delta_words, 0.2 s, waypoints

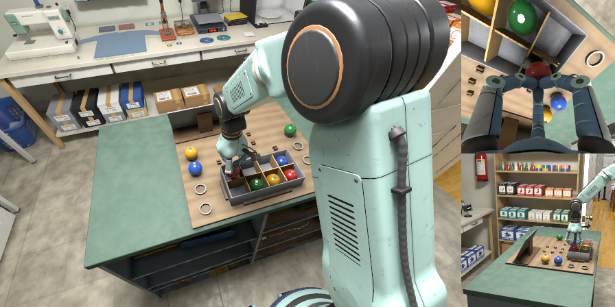R 4 573 432, 1 100 -1, -95 0 -31, 5, tips 0 -10 133, 9 5 133, -8 5 133. Base. Camera 1536, 0 76 65, 100 0 0

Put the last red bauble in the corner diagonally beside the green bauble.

R down 17 close 5t500507495i492495494m507496494
